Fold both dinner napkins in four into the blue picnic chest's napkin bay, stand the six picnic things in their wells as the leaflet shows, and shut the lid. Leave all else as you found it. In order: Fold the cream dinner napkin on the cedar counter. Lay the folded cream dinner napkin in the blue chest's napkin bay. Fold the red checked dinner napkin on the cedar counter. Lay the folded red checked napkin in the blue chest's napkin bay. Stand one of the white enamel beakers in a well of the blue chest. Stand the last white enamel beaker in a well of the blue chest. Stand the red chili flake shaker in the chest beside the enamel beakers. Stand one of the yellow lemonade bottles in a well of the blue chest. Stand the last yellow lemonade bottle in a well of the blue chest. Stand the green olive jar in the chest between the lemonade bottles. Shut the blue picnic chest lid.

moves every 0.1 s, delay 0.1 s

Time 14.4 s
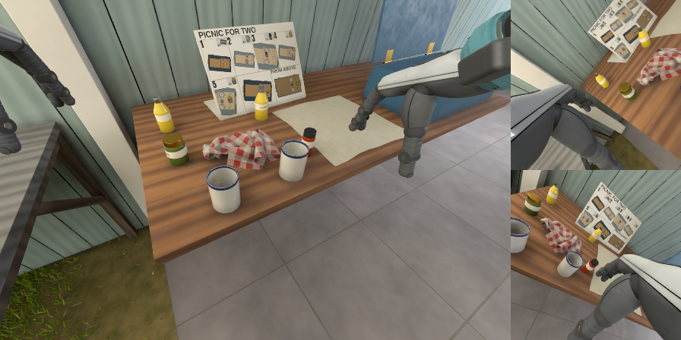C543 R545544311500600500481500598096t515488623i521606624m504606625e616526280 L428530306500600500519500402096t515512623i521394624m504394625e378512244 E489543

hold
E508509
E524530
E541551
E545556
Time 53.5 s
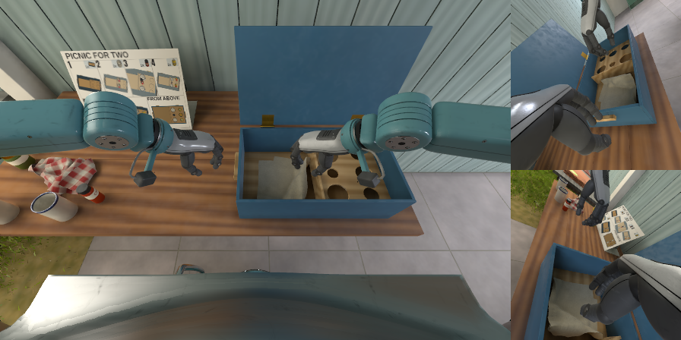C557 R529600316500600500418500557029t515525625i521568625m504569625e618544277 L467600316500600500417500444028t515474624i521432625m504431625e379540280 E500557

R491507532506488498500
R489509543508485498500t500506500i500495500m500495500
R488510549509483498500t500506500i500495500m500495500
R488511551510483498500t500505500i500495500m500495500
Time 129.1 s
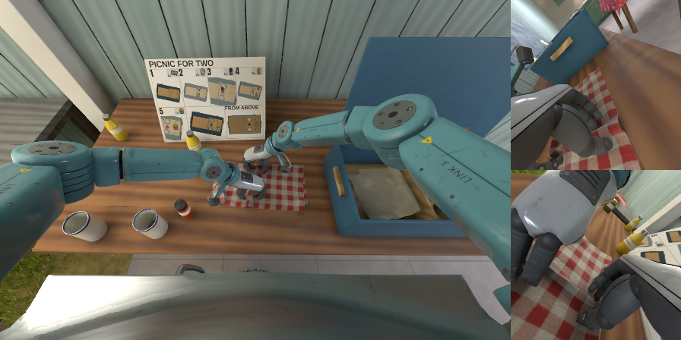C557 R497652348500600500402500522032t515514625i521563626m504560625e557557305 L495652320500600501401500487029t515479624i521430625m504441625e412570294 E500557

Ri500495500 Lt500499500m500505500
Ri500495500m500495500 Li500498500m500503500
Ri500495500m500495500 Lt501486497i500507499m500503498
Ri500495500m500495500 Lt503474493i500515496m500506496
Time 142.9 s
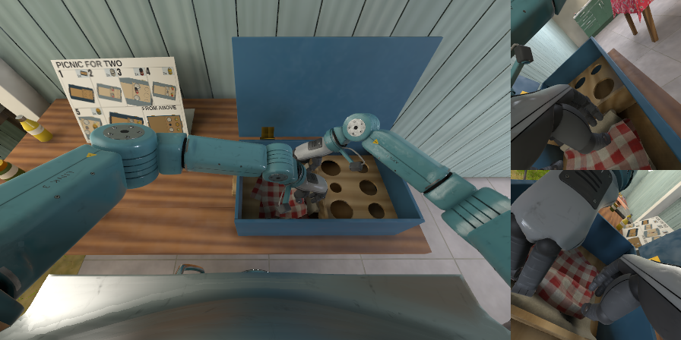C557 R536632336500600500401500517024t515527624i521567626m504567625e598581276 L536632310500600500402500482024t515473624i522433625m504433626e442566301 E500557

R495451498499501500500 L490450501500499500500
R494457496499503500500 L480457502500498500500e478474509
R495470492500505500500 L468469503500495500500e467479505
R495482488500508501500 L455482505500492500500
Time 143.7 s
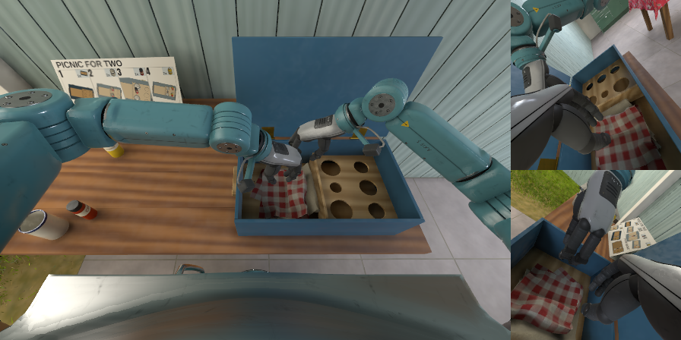C557 R532607330500600500405500532024t515527624i521567626m504567625e605574276 L511606312501600500405501468024t515473624i522433625m504433626e415552302 E500557

R495492484500510500500e501508492 L445493506500490501500e451488477
R494492484500509500500e481532487 L445492506500490500500e453488473
R494492485500509500500e460553481 L445492506499490500500
R496493485499511500500e450553480 L445492506499490501500
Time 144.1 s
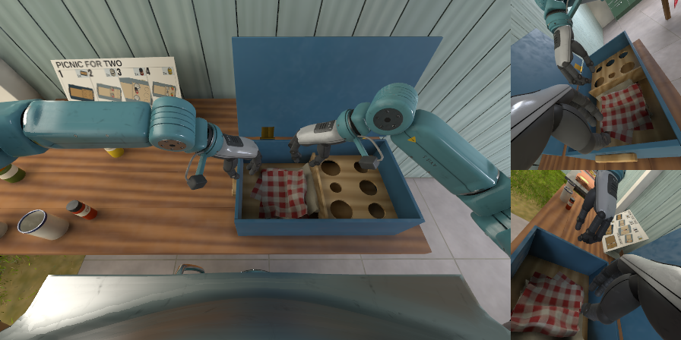C557 R530603323500600501411500545024t515527624i521567626m504566625e604580271 L487603315500600501411501454024t515473624i522433625m504433626e394548292 E500557

R497494487499510500500e456538484 L454494505500492501500
R498496490499507500500e468523490 L467496504500494500500
R499498495500503499500e482511495 L481498503500497500500
R500500498500501499500e492504498
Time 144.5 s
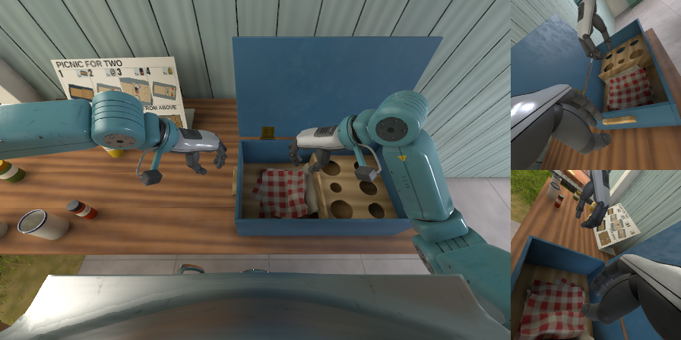C557 R529600318499600500418499557024t515527624i521567626m504566625e587596264 L468600317501600501417501444024t515473624i522433625m504433626e379544280 E500557

R500500500
hold
L500500500
hold
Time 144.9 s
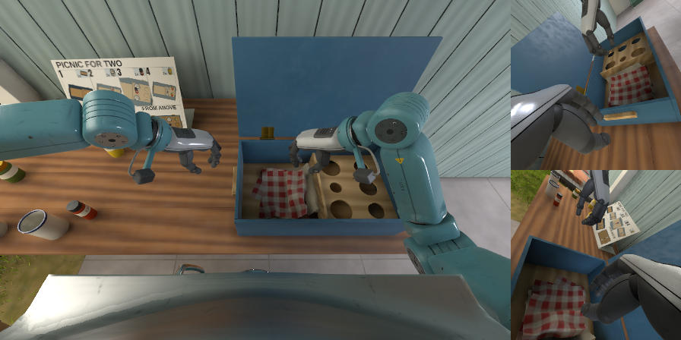C557 R528600317500600500418500558024t515527624i521567626m504566625e585598264 L466600317500600500418500443024t515473624i522433625m504433626e378543278 E500557

hold
R499500499500499500500
R498499498501496501500
R495498497502492501500
R493498496503489501500e506496503
R490497494503485502500e509494504
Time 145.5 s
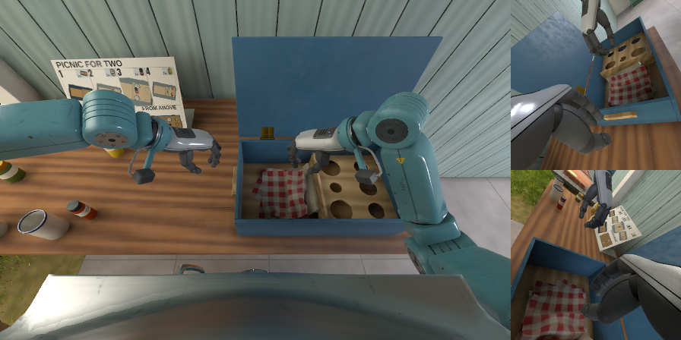C557 R527600316499600501415499553024t515527624i521567626m504566625e585597264 L466600317500600500418500443024t515473624i522433625m504433626e378543278 E500557

R489496492504482504500e509494504
R487494490505479505500e509494503
R485493487506477506500e511492504
R485492485507475507500e512490504
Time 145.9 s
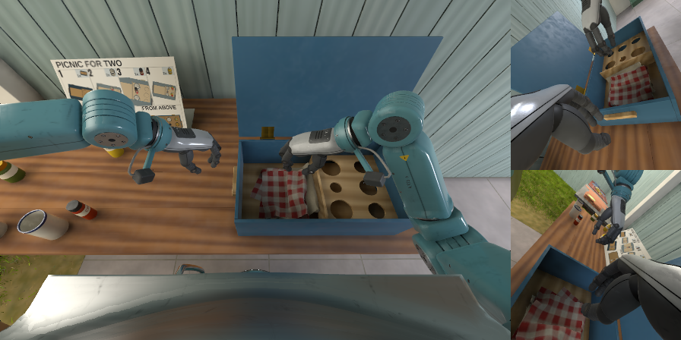C557 R522598313493600506405492529024t515527624i521567626m504566625e589595266 L466600317500600500418500443024t515473624i522433625m504433626e378543278 E500557

R485490483507473509500e513490505
R485488482507472512500e514488505
R485485481507473514500e516487504
R486482479507474517500e516486504
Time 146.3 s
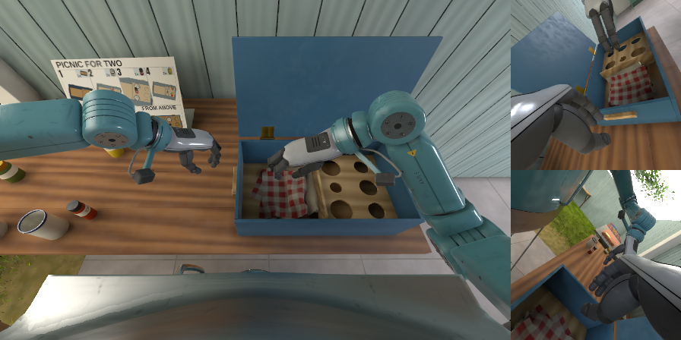C557 R515594307477597511403478490024t515527624i521567626m504566625e594590268 L466600317500600500418500443024t515473624i522433625m504433626e378543278 E500557

R488479479506476519500e517485503
R490476482506479521500e517484503
R491472485506483523500e518482502
R493469490505487525500e518482501
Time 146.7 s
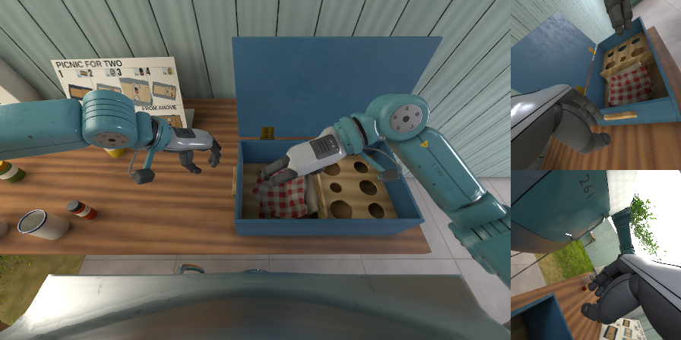C557 R508583297445583507425455452024t515527624i521567626m504566625e603582270 L466600317500600500418500443024t515473624i522433625m504433626e378543278 E500557

R496467496504492526500e518481500
R499466503503498526500e518481499
R501465512503504525500e518480498
R504467521502509523500e517479497
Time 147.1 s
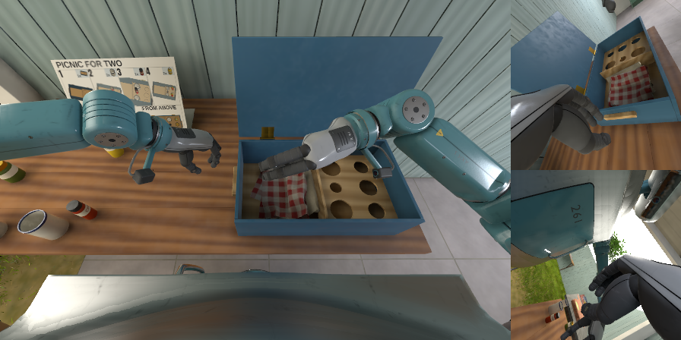C557 R506570296421561506447437444024t515527624i521567626m504566625e609576269 L466600317500600500418500443024t515473624i522433625m504433626e378543278 E500557

R508471530502514520500e516479495
R513476537501519517500e516479493
R516482544500523513500e516480493
R517489548497527508500e514480494
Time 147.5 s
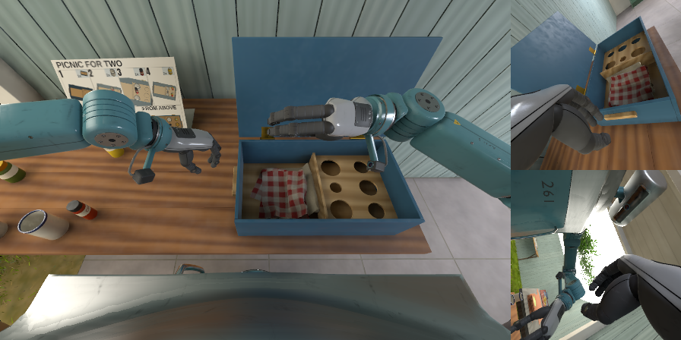C557 R509556309410536524457424451024t515527624i521567626m504566625e616567268 L466600317500600500418500443024t515473624i522433625m504433626e378543278 E500557

R516497549491529503500e511481496
R515505547485529499500e508482498
R517514542481527495500e506484499
R520524534479525490500e506485498
